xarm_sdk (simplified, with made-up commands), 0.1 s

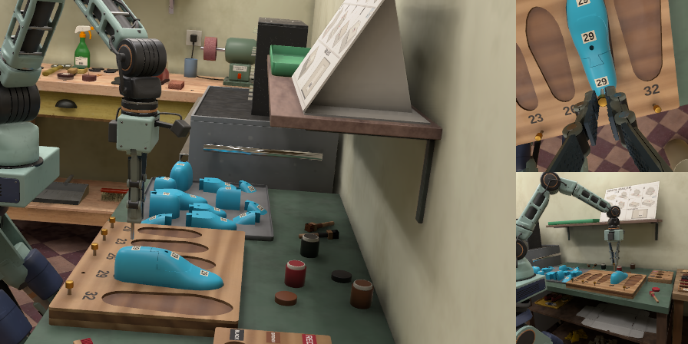R 393 -363 166, -1 0 -100, 0 -100 0, 12. Base. Camera 593 -1533 573, 2 97 -26, 100 0 8
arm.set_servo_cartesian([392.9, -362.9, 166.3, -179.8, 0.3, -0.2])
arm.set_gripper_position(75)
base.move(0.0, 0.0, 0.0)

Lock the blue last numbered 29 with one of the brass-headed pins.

arm.set_servo_cartesian([437.3, -363.2, 161.4, -180.0, -0.1, -0.2])
arm.set_gripper_position(0)
base.move(-0.2, 0.0, 0.0)
